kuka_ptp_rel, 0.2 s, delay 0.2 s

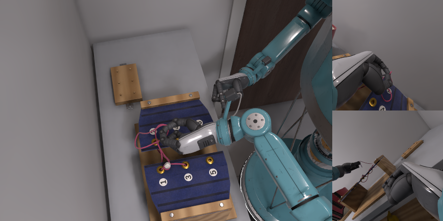R joints -23 27 -18 99 7 28 96, 351 -156 813, 45 89 0, 89 -45 1, 0, tips 21 44 80, 18 47 124, 6 44 74. L joints 59 16 -83 101 161 70 -21, 563 -57 957, 58 -74 -35, -78 -62 0, 0, tips 15 -40 106, 20 -48 107, 7 -45 63. Torso joints 303. Base. Camera 636 326 1674, -11 -51 -85, -97 25 -3

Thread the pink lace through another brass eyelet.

R: PTP_REL {A1 0.00, A2 0.00, A3 -0.01, A4 -0.04, A5 0.00, A6 0.05, A7 0.00}
L: PTP_REL {A1 -2.31, A2 -5.06, A3 0.18, A4 -3.70, A5 -4.47, A6 7.59, A7 1.69}
L: GRIP(0.4)
